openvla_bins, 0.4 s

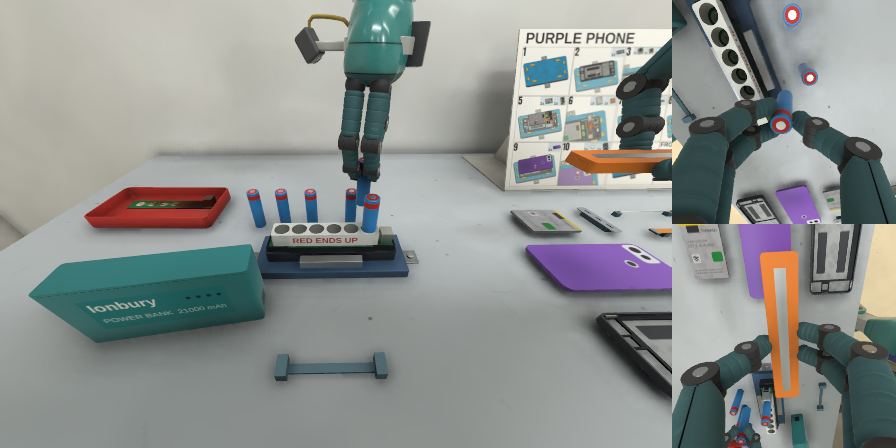R 263 -57 179, -1 79 61, 2 61 -79, 18, tips 0 -18 145, 12 18 146, -12 18 146. L 39 -74 279, -1 80 61, 37 -56 74, 8, tips 0 14 145, 12 -13 147, -12 -10 146. Base. Head 0 38. Camera 236, 0 -79 -62

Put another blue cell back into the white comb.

128 128 128 128 128 128 8 128 128 128 128 128 128 128 128 128 115 145 105 128 128 128 0 128 128 128 128 129 127 128 128 128 128 128 128 128 128
